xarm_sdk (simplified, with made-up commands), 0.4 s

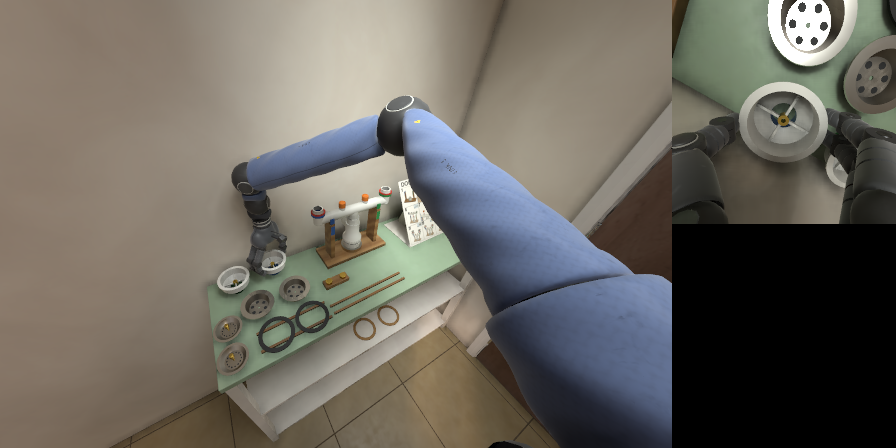R 765 155 74, 0 1 -100, -78 63 1, 101, tips 0 -66 177, 15 58 178, -15 57 178. Base. Head -8 38. Camera 144 -13 720, 78 -10 -62, -13 -99 0
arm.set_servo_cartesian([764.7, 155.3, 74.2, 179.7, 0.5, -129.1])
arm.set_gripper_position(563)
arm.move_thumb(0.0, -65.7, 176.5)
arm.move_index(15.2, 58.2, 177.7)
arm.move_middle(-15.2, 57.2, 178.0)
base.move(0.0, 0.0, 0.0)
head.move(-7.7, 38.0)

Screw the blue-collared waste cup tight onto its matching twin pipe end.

arm.set_servo_cartesian([746.1, 119.2, 138.6, 180.0, 0.3, -109.1])
arm.set_gripper_position(458)
arm.move_thumb(0.0, -50.6, 176.4)
arm.move_index(15.2, 46.9, 177.6)
arm.move_middle(-15.2, 47.3, 178.0)
base.move(-0.1, 0.0, 0.0)
head.move(-7.5, 38.0)
